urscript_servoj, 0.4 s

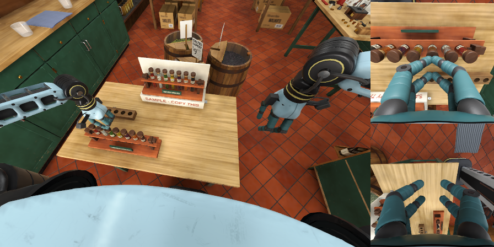R joints 119 63 -113 126 -78 85 61, 384 -221 312, 0 0 -100, -100 2 0, 30, tips 19 -23 131, 19 23 131, -19 23 131, -19 -23 131. L joints 85 91 -104 114 -98 72 114, 366 416 165, -1 0 -100, 0 100 0, 0, tips 19 5 131, 19 -7 131, -19 -7 131, -19 6 132. Torso joints 803. Base. Head 9 59. Camera 119 11 687, 50 8 -86, 16 -99 0
servoj([2.0774, 1.1014, -1.9758, 2.1996, -1.3629, 1.4844, 1.0590]) # right
rq_move(186) # right
set_thumb([0.019, -0.023, 0.131]) # right
set_index([0.019, 0.023, 0.131]) # right
set_middle([-0.019, 0.023, 0.131]) # right
set_ring([-0.019, -0.023, 0.131]) # right
servoj([1.4781, 1.5888, -1.8185, 1.9979, -1.7134, 1.2645, 1.9971]) # left
rq_move(255) # left
set_thumb([0.019, 0.005, 0.131]) # left
set_index([0.019, -0.007, 0.131]) # left
set_middle([-0.019, -0.007, 0.131]) # left
set_ring([-0.019, 0.006, 0.132]) # left
set_torso([0.803])
set_base([0.000, 0.000, 0.0000])
set_head([0.1584, 1.0373])

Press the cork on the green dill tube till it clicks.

servoj([2.0759, 1.0944, -1.9751, 2.1927, -1.3606, 1.4841, 1.0584]) # right
rq_move(187) # right
set_index([0.019, 0.024, 0.131]) # right
set_middle([-0.019, 0.022, 0.130]) # right
set_ring([-0.019, -0.022, 0.130]) # right
servoj([1.4631, 1.5784, -1.8295, 1.9847, -1.7213, 1.2397, 1.9978]) # left
set_thumb([0.019, -0.016, 0.118]) # left
set_index([0.019, 0.024, 0.110]) # left
set_middle([-0.019, 0.024, 0.110]) # left
set_ring([-0.019, -0.026, 0.109]) # left
set_base([0.000, 0.000, -0.0003])
set_head([0.1603, 1.0367])
